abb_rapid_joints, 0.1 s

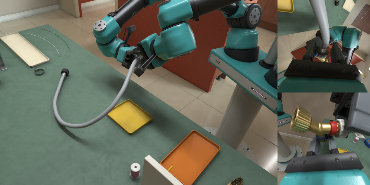R joints -3 64 56 58 100 43, 685 -26 171, -45 89 -7, 83 45 33, 25. L joints -15 45 78 38 41 13, 722 -9 219, 22 -74 -63, 34 -55 76, 45. Camera 1038 581 617, -37 -67 -64, -90 43 6
T_ROB_R: MoveAbsJ [-3.3,63.6,56.2,58.2,99.7,43.0], vmax, fine, tool0;
T_ROB_R: g_MoveTo 25.2;
T_ROB_L: MoveAbsJ [-15.0,45.2,78.2,38.1,41.3,13.3], vmax, fine, tool0;
T_ROB_L: g_MoveTo 45.3;

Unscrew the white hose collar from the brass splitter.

T_ROB_R: MoveAbsJ [-3.3,63.6,56.2,58.2,99.7,42.9], vmax, fine, tool0;
T_ROB_R: g_MoveTo 0.3;
T_ROB_L: MoveAbsJ [-13.6,45.0,78.8,45.2,40.8,5.3], vmax, fine, tool0;
T_ROB_L: g_MoveTo 5.3;
